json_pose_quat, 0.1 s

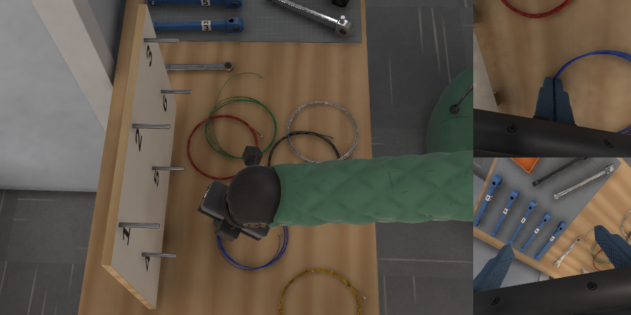R 565 -571 275, 0 0 -100, 0 100 0, 110. L 955 -284 18, 12 -32 -94, -34 88 -34, 1. Camera 1129 -10 996, -26 -32 -91, -69 72 -5
{"right": {"position": [0.565, -0.571, 0.275], "rotation": [0.001, 0.000, -1.000, -0.001], "gripper": 0.110}, "left": {"position": [0.955, -0.284, 0.018], "rotation": [0.030, -0.181, 0.968, -0.171], "gripper": 0.001}}

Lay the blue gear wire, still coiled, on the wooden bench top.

{"right": {"position": [0.565, -0.572, 0.275]}, "left": {"position": [0.954, -0.284, 0.018], "gripper": 0.015}}
